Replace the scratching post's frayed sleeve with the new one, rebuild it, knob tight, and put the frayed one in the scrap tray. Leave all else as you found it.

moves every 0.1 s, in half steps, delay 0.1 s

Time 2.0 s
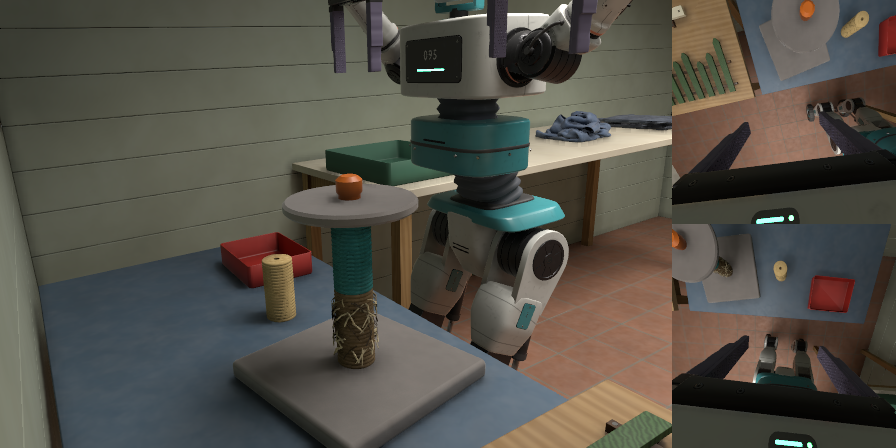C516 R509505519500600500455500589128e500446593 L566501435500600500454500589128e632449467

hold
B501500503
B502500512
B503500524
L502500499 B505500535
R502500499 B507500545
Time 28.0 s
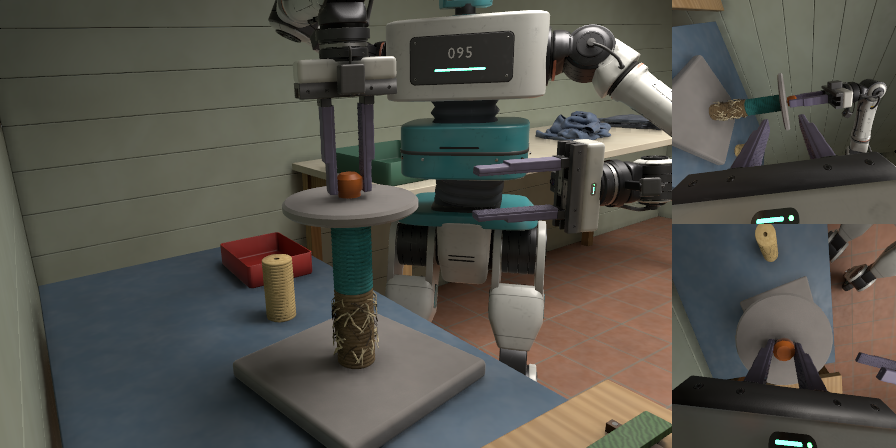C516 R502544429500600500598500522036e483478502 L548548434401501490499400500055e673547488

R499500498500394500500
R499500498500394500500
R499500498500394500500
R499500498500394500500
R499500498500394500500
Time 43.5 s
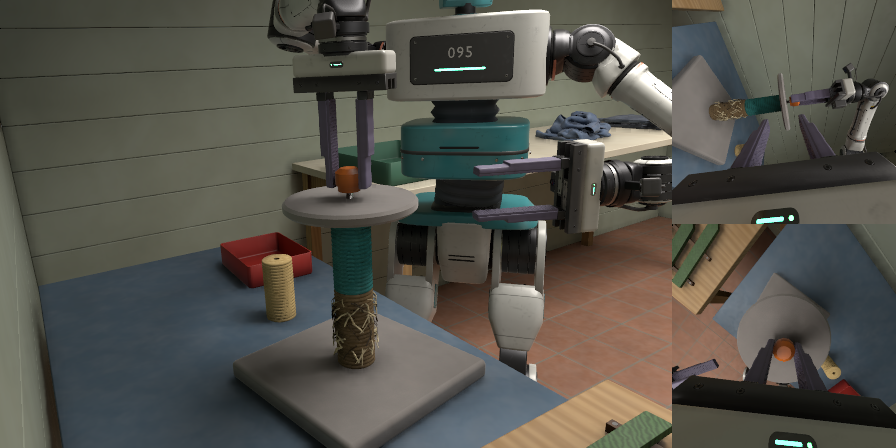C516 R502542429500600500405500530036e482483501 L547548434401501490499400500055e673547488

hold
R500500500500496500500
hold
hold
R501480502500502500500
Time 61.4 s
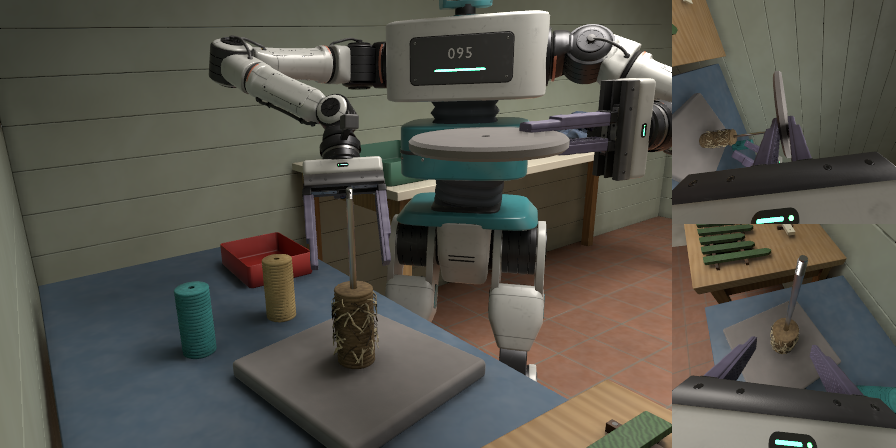C516 R502575440504579439400500494100e446497529 L558526418404500471500400500016e681533484

R502530477
R502548463
R502558456
R502558456
R503552460498500501470
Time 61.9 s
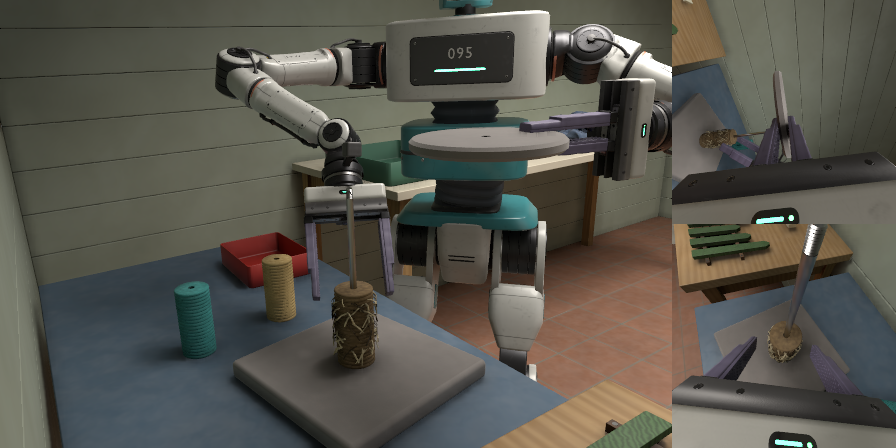C516 R502587432504579439400500494100e450502523 L558526418404500471500400500016e681533484

R502538470
R500522481
R499510491
hold
hold
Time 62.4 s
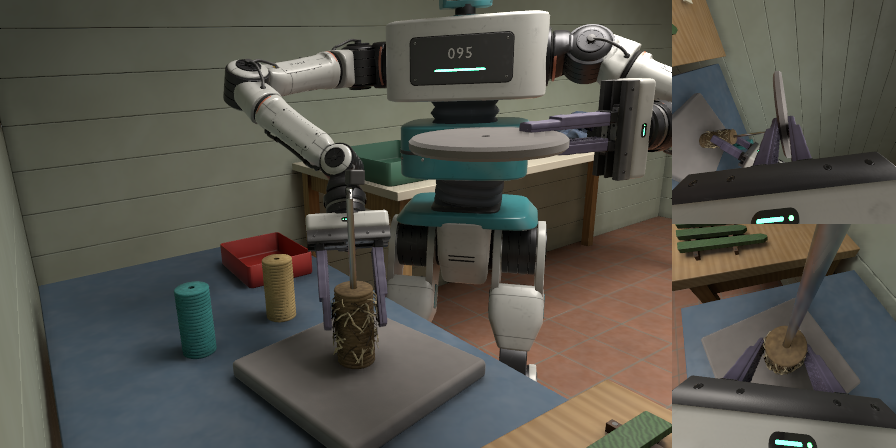C516 R502594426504579438400500494070e455508518 L558526418404500471500400500016e681533484

R501498502500500500471
hold
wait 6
R502498499
hold
hold
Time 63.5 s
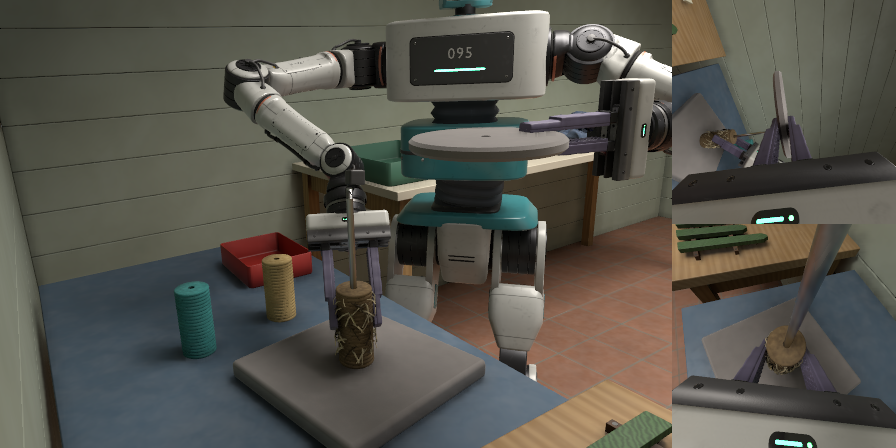C516 R502594426504579438400500494053e455508518 L558526418404500471500400500016e681533484

R500474500
R500450500
R500428500
R500416500e492444510
R500408500
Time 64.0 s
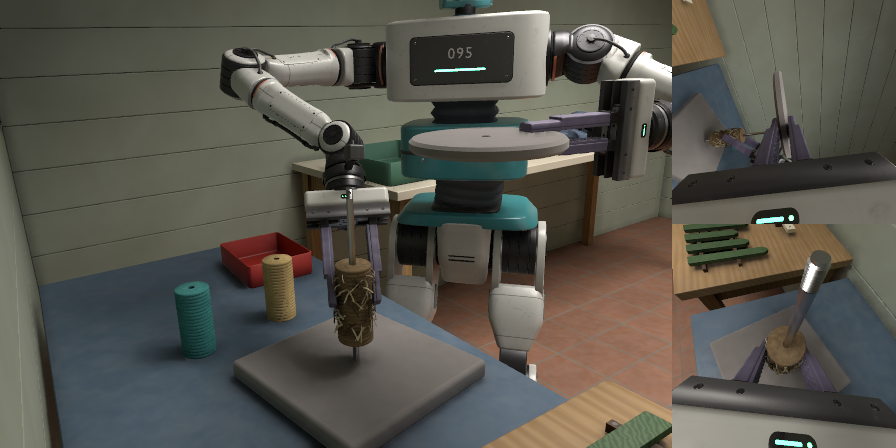C516 R502583426504579438400500494053e454503519 L558526418404500471500400500016e681533484

R500406500
R500408500
R500408500
R500410500
R500410500
